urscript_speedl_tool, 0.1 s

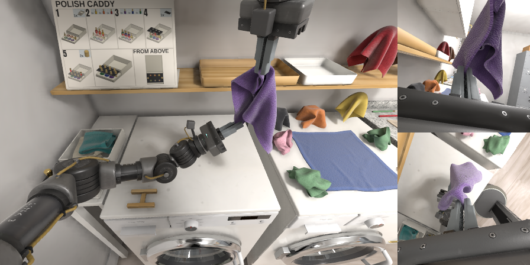R 141 135 372, 10 99 11, 72 1 -69, 4. L 129 334 422, 87 -44 22, 25 0 -97, 3. Base. Head -3 41. Camera 557, 0 66 75, 100 0 0

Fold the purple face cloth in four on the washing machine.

speedl(in_tool([-0.003, 0.003, 0.009, 0.00, 0.00, 0.00]), a=5) # right
rq_move(255) # right
speedl(in_tool([0.053, -0.006, -0.021, 0.01, -0.46, -0.02]), a=5) # left
rq_move(255) # left
set_base([0.000, 0.000, 0.00])
set_head([0.00, 0.00])
